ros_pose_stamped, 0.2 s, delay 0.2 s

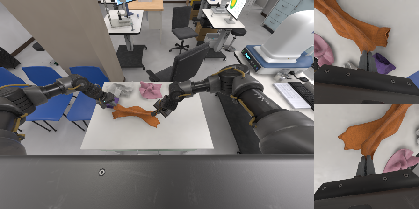R 475 -6 889, 24 29 -93, 60 71 37, 3. L 538 319 888, 13 -28 -95, -21 93 -30, 3. Base. Camera 120 0 1553, 53 0 -85, 0 -100 0
right_pose: {position: {x: 0.4750, y: -0.0064, z: 0.8889}, orientation: {x: 0.336, y: 0.923, z: 0.179, w: 0.064}}
right_gripper: {position: 0.0027}
left_pose: {position: {x: 0.5378, y: 0.3188, z: 0.8877}, orientation: {x: -0.117, y: 0.981, z: -0.148, w: 0.049}}
left_gripper: {position: 0.0026}
base: {forward: 0.0000, left: 0.0000, turn_left: 0.000}

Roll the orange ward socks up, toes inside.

right_pose: {position: {x: 0.4470, y: -0.0013, z: 0.8525}, orientation: {x: 0.334, y: 0.917, z: 0.206, w: 0.073}}
right_gripper: {position: 0.0000}
left_pose: {position: {x: 0.5096, y: 0.3253, z: 0.8528}, orientation: {x: -0.116, y: 0.981, z: -0.149, w: 0.049}}
left_gripper: {position: 0.0019}
base: {forward: 0.0001, left: 0.0000, turn_left: 0.000}
